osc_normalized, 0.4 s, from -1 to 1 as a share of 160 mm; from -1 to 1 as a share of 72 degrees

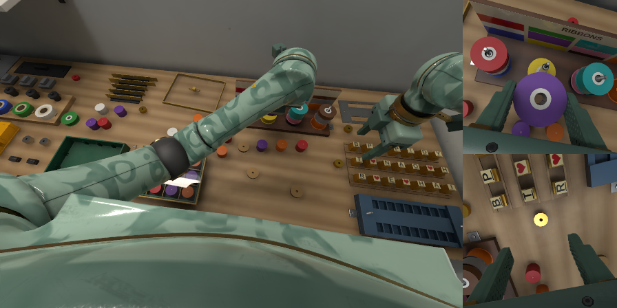R 405 -313 143, -1 1 -100, -100 -1 1, 65. L 498 -61 156, 50 0 -87, 1 -100 0, 55. Base. Camera 122 8 568, 43 6 -90, 14 -99 0

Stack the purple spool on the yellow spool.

[0.000, 0.000, 0.000, 0.000, 0.000, 0.000, -0.19, 0.011, -0.063, 0.008, 0.000, 0.000, 0.000, 0.16, 0.000, 0.000, 0.000]
